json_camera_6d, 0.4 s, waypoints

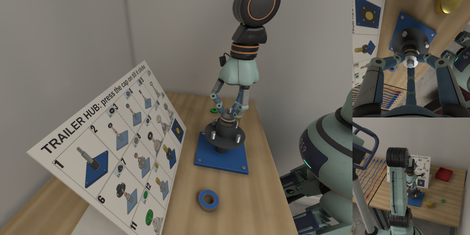R 155 -20 479, -1 83 56, 96 17 -23, 27, tips 0 -23 147, 17 11 146, -18 10 146. Base. Camera 418, 1 -83 -56
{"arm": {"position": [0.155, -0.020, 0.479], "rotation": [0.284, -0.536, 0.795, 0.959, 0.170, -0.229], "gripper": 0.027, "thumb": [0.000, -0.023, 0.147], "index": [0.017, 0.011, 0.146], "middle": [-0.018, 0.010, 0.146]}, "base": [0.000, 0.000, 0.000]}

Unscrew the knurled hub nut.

{"arm": {"position": [0.155, -0.021, 0.479], "rotation": [0.242, -0.543, 0.804, 0.970, 0.146, -0.194], "gripper": 0.038, "thumb": [0.000, -0.029, 0.147], "index": [0.024, 0.014, 0.147], "middle": [-0.024, 0.013, 0.146]}, "base": [0.000, 0.000, 0.000]}
